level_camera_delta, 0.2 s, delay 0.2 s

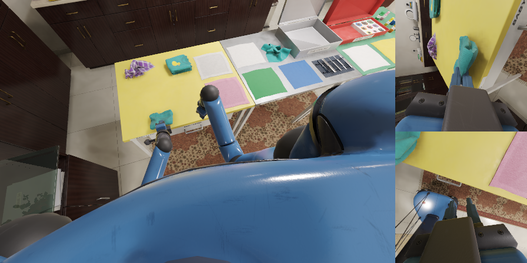R 34 699 425, -5 98 17, 68 -8 73, 26. L -212 753 399, -25 54 81, 16 84 -51, 7. Base. Camera 1647, 0 91 42, 100 0 0

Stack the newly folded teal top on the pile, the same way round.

R500500500500500500500 L495472517482500495493
